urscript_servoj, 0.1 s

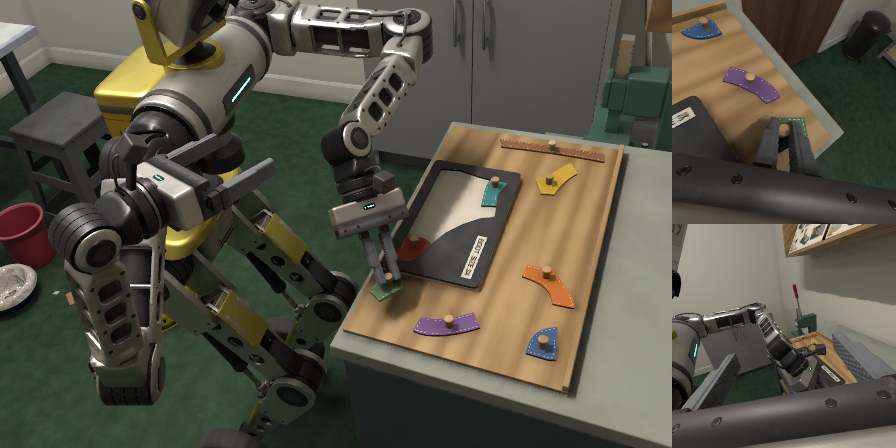R joints 10 44 62 134 -48 88 -14, 246 -267 335, 46 89 -7, 89 -45 10, 110. L joints 89 2 -96 101 -128 57 59, 402 -189 72, 40 -55 -73, -80 -59 0, 13. Torso joints 329. Base. Camera 631 -850 809, -31 68 -66, 94 31 -12
servoj([0.1784, 0.7765, 1.0754, 2.3415, -0.8298, 1.5279, -0.2359]) # right
rq_move(0) # right
servoj([1.5555, 0.0273, -1.6811, 1.7713, -2.2381, 0.9964, 1.0357]) # left
rq_move(226) # left
set_torso([0.329])
set_base([0.000, 0.000, 0.0000])

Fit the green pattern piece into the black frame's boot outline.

servoj([0.1779, 0.7757, 1.0757, 2.3425, -0.8302, 1.5285, -0.2362]) # right
servoj([1.5819, 0.1711, -1.6825, 1.9002, -2.2409, 1.0160, 1.0702]) # left
rq_move(254) # left
set_base([0.000, 0.000, 0.0002])
